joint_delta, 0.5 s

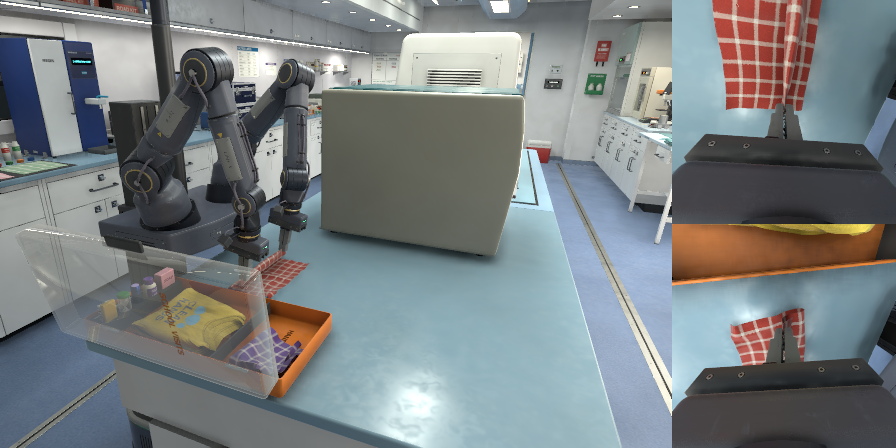R joints -18 45 -21 125 -6 22 99, 323 -169 52, -16 5 -99, -99 -1 16, 2. L joints -22 52 -1 118 -25 26 -44, 325 45 52, -16 -7 -98, -99 1 16, 2. Torso joints 595. Base. Camera 932 -1031 579, -35 87 -34, 93 38 2

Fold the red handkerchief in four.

R501511500483501497499498 L501510495483494500497498 B500500500
